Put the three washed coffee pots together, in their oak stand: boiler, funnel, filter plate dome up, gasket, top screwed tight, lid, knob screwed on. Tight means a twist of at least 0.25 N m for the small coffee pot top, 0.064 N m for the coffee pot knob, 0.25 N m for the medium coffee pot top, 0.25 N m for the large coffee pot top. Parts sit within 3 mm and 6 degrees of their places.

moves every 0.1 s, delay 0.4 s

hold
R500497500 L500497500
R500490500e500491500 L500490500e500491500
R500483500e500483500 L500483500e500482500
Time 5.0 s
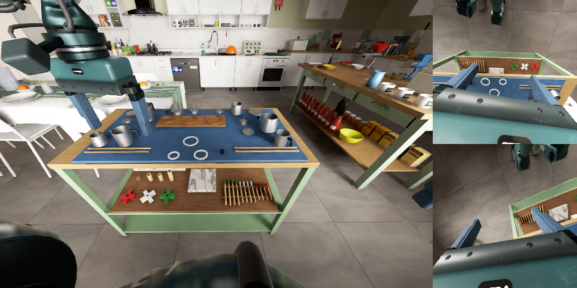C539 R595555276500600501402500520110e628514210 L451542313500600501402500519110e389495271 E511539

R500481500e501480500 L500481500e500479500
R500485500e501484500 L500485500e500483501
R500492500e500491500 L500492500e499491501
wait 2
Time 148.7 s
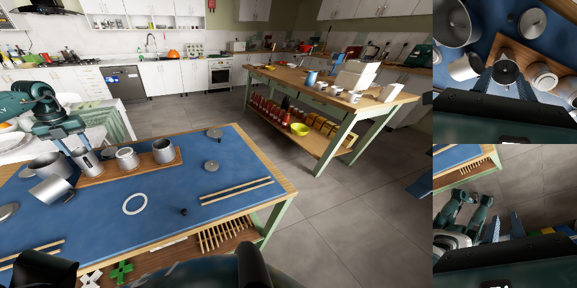C539 R593559287500600501597500525025e611487216 L373590351499600501591500542051e373541276 E511539

L500506500499549500500
L500507500498550499500
L501507500498550499500
L501507499499551499500
L501507499499551499500
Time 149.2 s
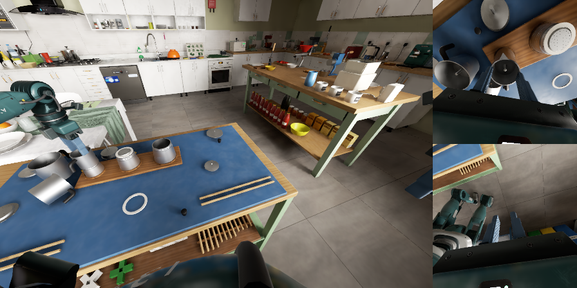C539 R593558287500600500597500525025e611487216 L373590351499600501585501447051e373542276 E511539

L501507499498550500500
L501507499498550500500
L501507499498550499500
L500507499498550499500
L500506499498550499500
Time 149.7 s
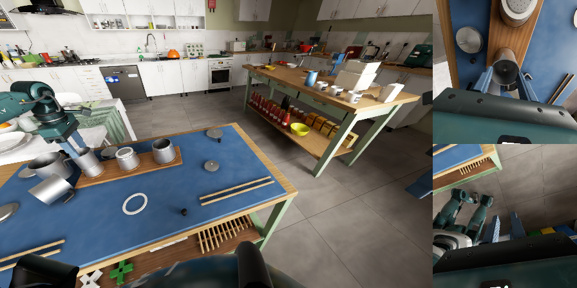C539 R593559287500600500597500525025e611487216 L373590351500600501521501402051e373542276 E511539

L500507499498549500500
L500507499498550500500
L500507499498550500500
L500507499498537500500
L500507499498518500500
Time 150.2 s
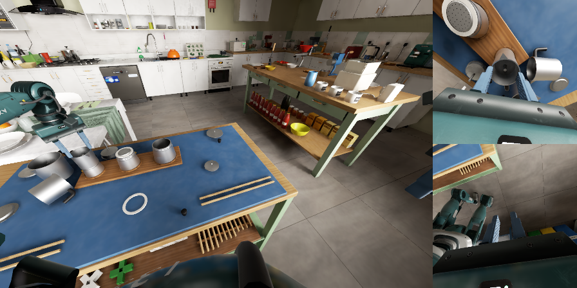C539 R593559287500600500597500525025e611487216 L373590351500600501436501423051e373542276 E511539

hold
hold
L500503499
L499499499
L499496499
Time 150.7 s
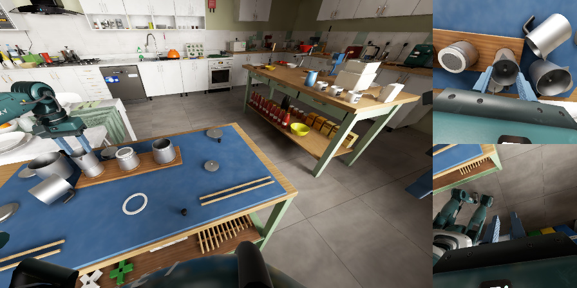C539 R593559287500600500597500525025e611487216 L373591351500600501402500481051e373543276 E511539

L500494500500496500500
L501496500500477500500
L500499500500456500500
L500500500500445500500
L500500500500442500500
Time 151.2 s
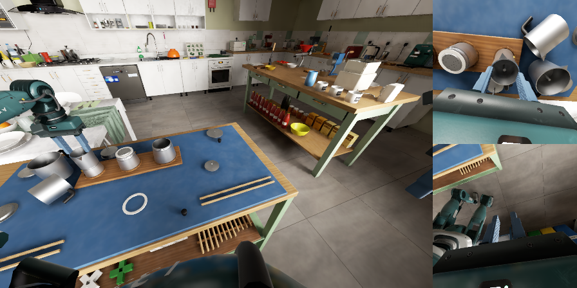C539 R593558287500600500597500525025e611487216 L373590351500600499402500481051e374542276 E511539

L500500500500441500500
L500500500500442500500
L500500500500443500500
L500500500500442500500
L500501500500442500500
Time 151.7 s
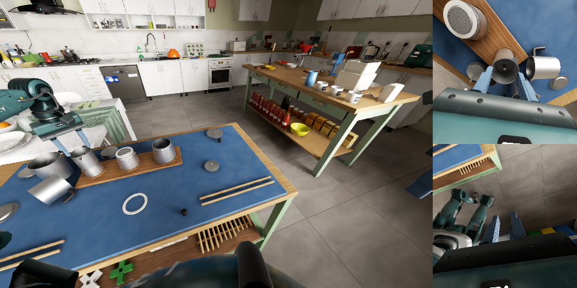C539 R593558287500600500597500525025e611487216 L373589351501600500450500414051e374543277 E511539

L500500500500442500500
L500500500500442500500
L500500500500443500500
Re500501500 L500501500500443501500e499497499
L500500500500443501500
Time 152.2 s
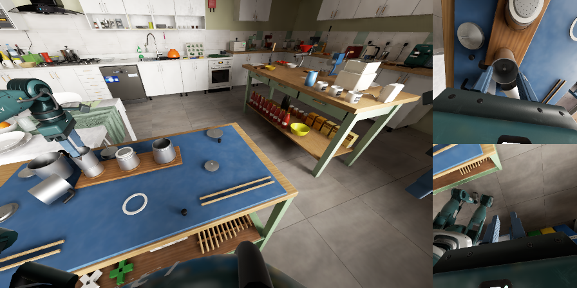C539 R593558287500600500597500525025e611487216 L373589351502600501551500414051e374543276 E511539

L500499501501441500500
L499500500501442500500
L499501500500443500500
L500501500500443500500
L501500500500442500500
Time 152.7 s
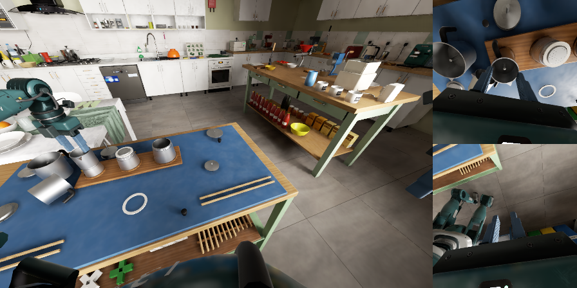C539 R593558287500600500597500525025e611487216 L373588351500600502600500502051e373542276 E511539

L500499500500442500500
L500500500500442500500
L500501500500442500500
L500500500500442500500
Re500500499 L500500500500443500500e500497500
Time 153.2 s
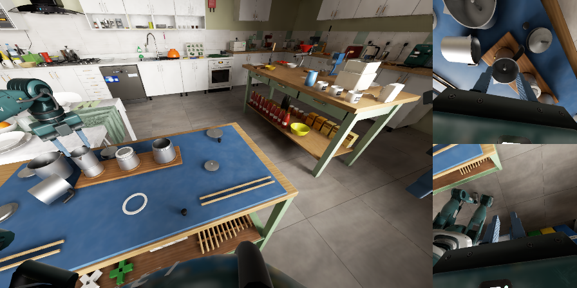C539 R593558287500600500597500525025e611487215 L373589351499600502548499588051e373543276 E511539

L500500500500442500500
L500499500500446500500
L500500499500466500500
L500500500500488500500
L500500500500498500500
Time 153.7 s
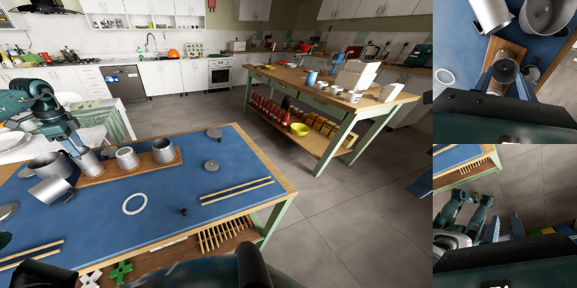C539 R593558287500600500597500525025e611487215 L373589351499600500447499585051e374543276 E511539

hold
hold
L500502500
L500508500
L500513500500503500500
L500512500500520500500
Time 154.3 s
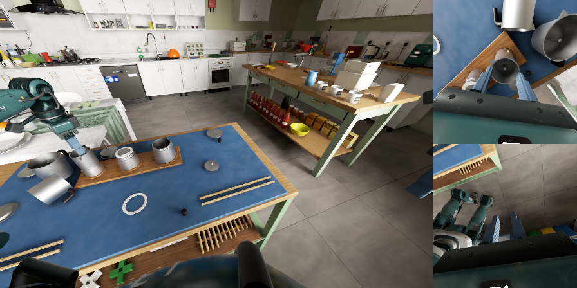C539 R593558287500600500597500525025e611487215 L373588351499600500417499556051e374542277 E511539

L499512500499538500500
L499510500499548500500
L499509500499550501500
L499508500499549501500
L499507500499549501500
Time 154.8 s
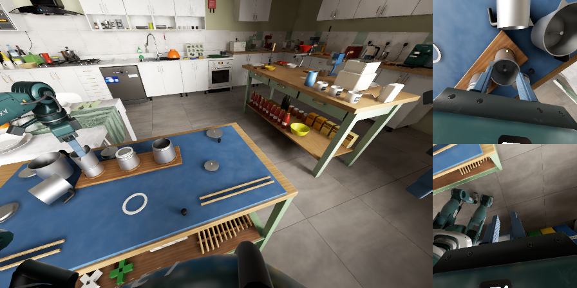C539 R593558287499600501597500525025e610487216 L373590352500600501435499576051e373543277 E511539

L499507500499550500500
L500507500499550500500
L500507500499549500500
L500507500499549500500
L500507500498550500500
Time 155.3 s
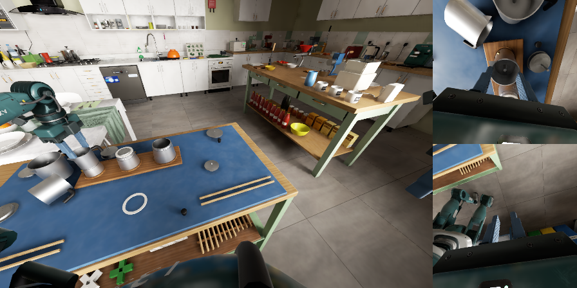C539 R593558287499600500597500525025e611487216 L373590351500600501519499598051e373543276 E511539

L500507500498550501500
L500507500499549501500
L499507500499549500500
L499507500498550500500
L500507500498550500500
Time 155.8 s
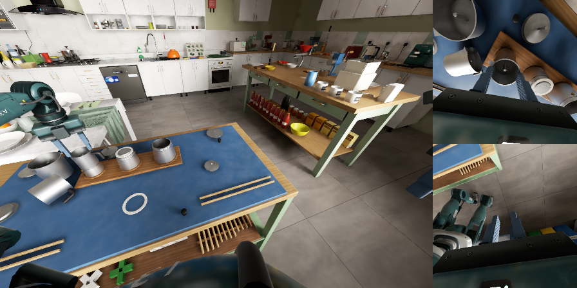C539 R593558287500600500597500525025e611487216 L373590351500600501584500554051e373544276 E511539

L500507500499550501500
L500507499499549500500
L499507500499550500500
L499507500498550500500
L500507500499549501500
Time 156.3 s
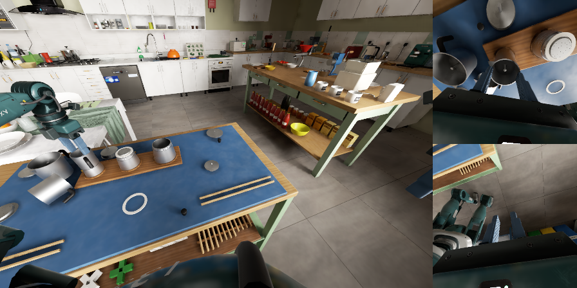C539 R593558287500600500597500525025e611487216 L373591351500600501595500469051e374544277 E511539

L500507499499549501500
L500507500498549500500
L499507500498550500500
L500507499499550500500
L499507499499549500500
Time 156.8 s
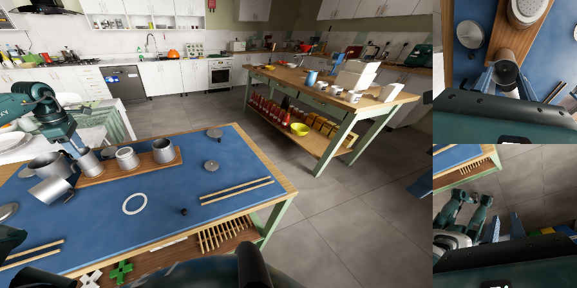C539 R593558287500600500597500525025e611487216 L373591351499600501535501406051e373544277 E511539

L499507500498549500500
L499507500498549501500
L499507499498549501500
L499508499498550501500
L499508500498544500500
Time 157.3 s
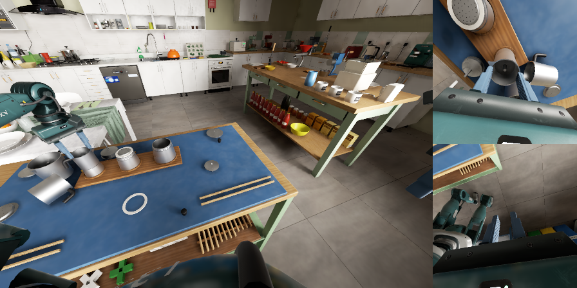C539 R593558287500600500597500525025e611487216 L373591351500600501441501419051e373544276 E511539

L499507500498526501500
hold
hold
L499504500
L499500500
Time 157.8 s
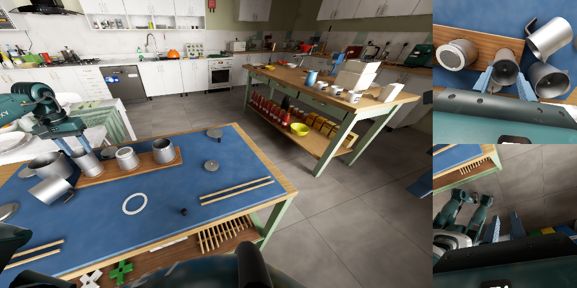C539 R593558287500600500597500525025e611487216 L373591351500600501402500481051e374545277 E511539

L499497500
L500495500500496501500
L501496500500476500500
L500499500500455500500
L500501500501444500500
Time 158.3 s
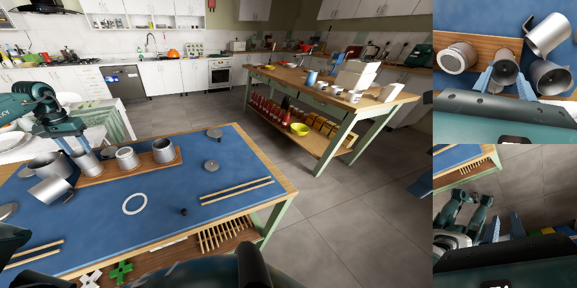C539 R593558287500600500597500525025e611487215 L373591351499600500402499482051e374545276 E511539

L500500500501441500500
L500500500500440500500
L500500500500440500500
L501500500500440500500
L500500500501441500500
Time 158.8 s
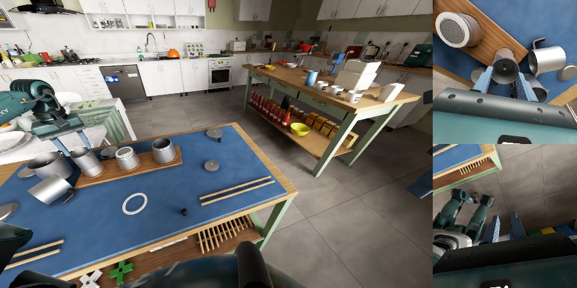C539 R593558287500600500597500525025e611487215 L373590351500600500433500426051e374545277 E511539

L500500500501441500500
L500500500500444500500
L500500500500465500500
L500501500500487500500
L500500500500498500500
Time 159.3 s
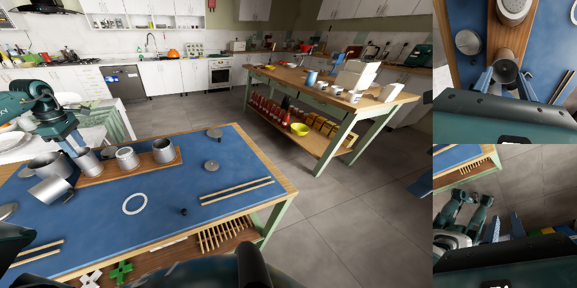C539 R593558287500600500597500525025e611487215 L373589351501600500535500406051e374545277 E511539

hold
L500501500
L501507500
L501513500
L500513500
L500514500499502500500
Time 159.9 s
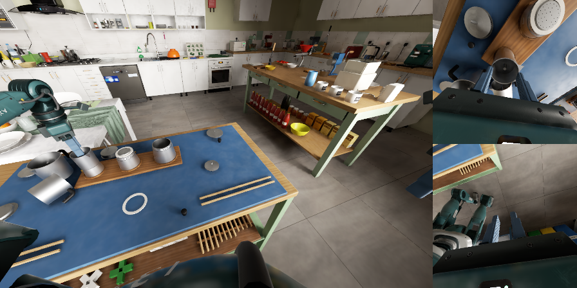C539 R593558287500600500597500525025e611487216 L373589351501600500570500429051e374545277 E511539

L500516500499512500500
L500518500499523500500
L500520500499528500500
L500520501499529500500
L500520501499528500500
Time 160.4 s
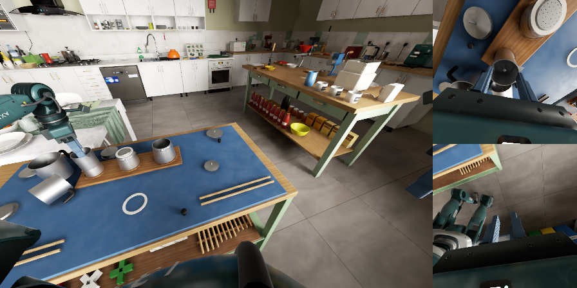C539 R593558287499600501597500525025e610487216 L373591352501600501569500427051e373546277 E511539

L500521501499526500500
L500521501499525500500
L500521501499525500500
L500521501499525500500
L498503502500491500500
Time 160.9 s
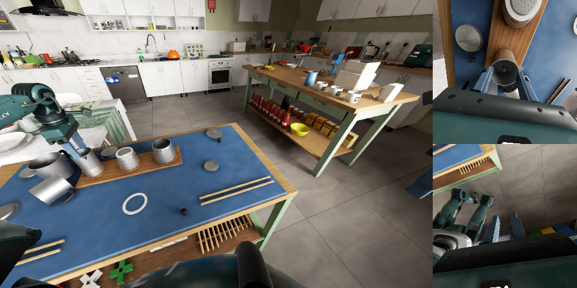C539 R593559287499600501597500525025e610487216 L373591352501600501531501405051e373546277 E511539

hold
hold
L499503500500501500500
hold
R499501501 L499499500
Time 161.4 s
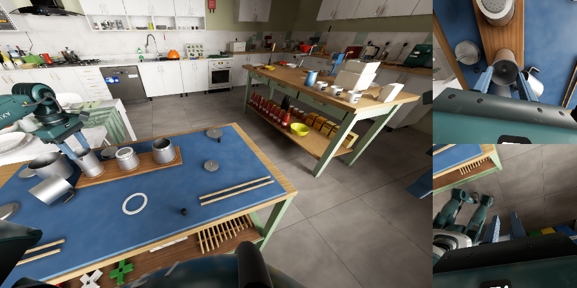C539 R593558287499600501597500525025e610487216 L373591351500600500506500400051e374546277 E511539

L499492500500500500500
L497485497500496500500
L494482491500491500500
L487486481500482500539
L480494469500472500500
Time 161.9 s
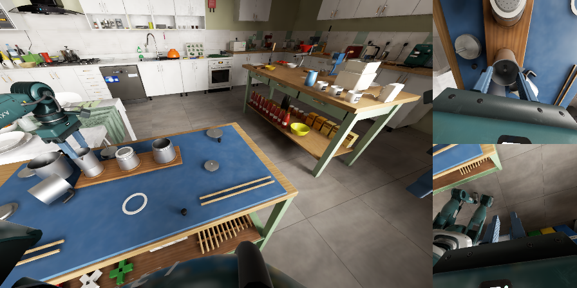C539 R593558287500600500597500525025e611487216 L373591351501600500514500401051e374546277 E511539

L474501459500463500500
L470506453499457500500
L471508455499458500500
L476508463500465500500
L483506473500475500500
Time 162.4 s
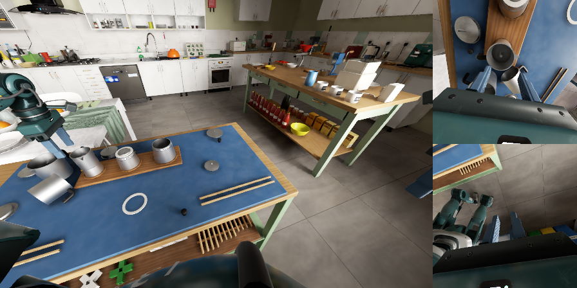C539 R593558287500600500597500525025e611487216 L368584344501600501539500408063e371543269 E511539

L490503483500485500500
L495502492499492500500
L498501497e500502498
Le500503500
hold
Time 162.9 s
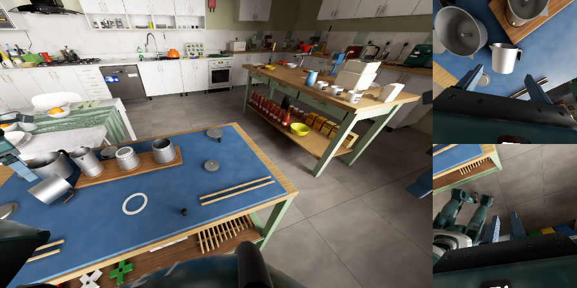C539 R593558287500600500597500525025e611487216 L354588323500600501587500452090e367536249 E511539

hold
hold
L499507500501500500500
L499515500502500499500
L498523499503501499500
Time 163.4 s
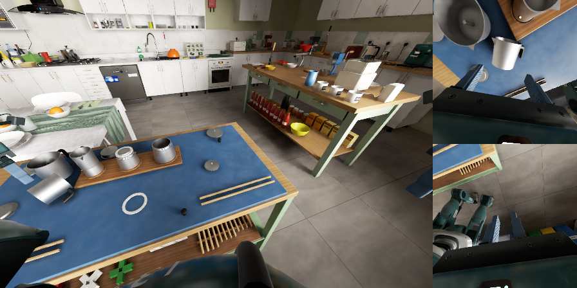C539 R593558287500600500597500525025e611487216 L353588321500600500591500458090e367536247 E511539

L498529499503501499500
L499528500
L500524501501500499500
L500522501
L500522500
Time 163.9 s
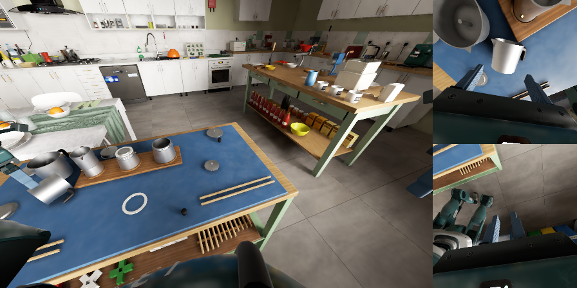C539 R593558287500600500597500525025e611487216 L352595321501600503590500457090e367535246 E511539

L501519500
L500516501
L500513501
L500509501
L501504500
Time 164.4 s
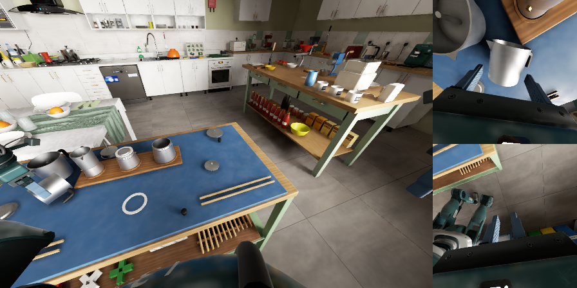C539 R593558287500600500597500525025e611487216 L352608321502600504590500457090e367536247 E511539

hold
hold
L499500500500500500460
L500500500500500500460
L500500500500500500460
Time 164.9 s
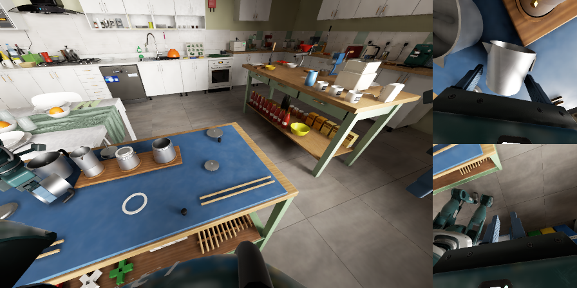C539 R593558287500600500597500525025e611487216 L352612321502600504590500457090e367536249 E511539

L500500500500500500460
L500500500500500500460
L500500500500500500490
L500500500500500500490
L500500500500500500490
hold
